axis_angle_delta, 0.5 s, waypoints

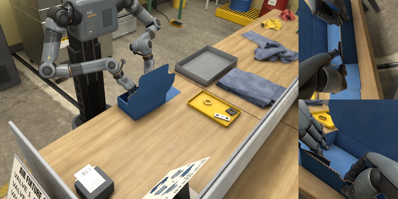R 434 -28 875, -5 24 -97, 99 11 -3, 0, tips 17 39 122, 24 54 123, 6 52 124, -13 50 121. L 420 158 897, 4 52 -85, -61 69 39, 51, tips 28 -82 94, 33 -142 97, 6 -156 98, -22 -144 97. Base. Camera 1296 -774 1804, -52 55 -65, 69 72 5

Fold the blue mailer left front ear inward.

right position: -0.2 0.0 -0.7; rotation: -0.34 0.93 -0.14 0.6; gripper: 0.0; thumb: 0.4 2.5 -1.2; index: -0.1 -1.3 -0.6; middle: 0.0 -0.8 -0.4; ring: 0.0 -0.3 -0.1
left position: -1.2 5.8 -0.2; rotation: -0.25 0.35 0.90 13.1; gripper: 4.9; thumb: -0.1 0.0 0.0; index: 0.0 -0.1 -0.1; middle: 0.0 0.1 0.1; ring: 0.0 0.0 0.0
base: 0.0 0.0 0.0
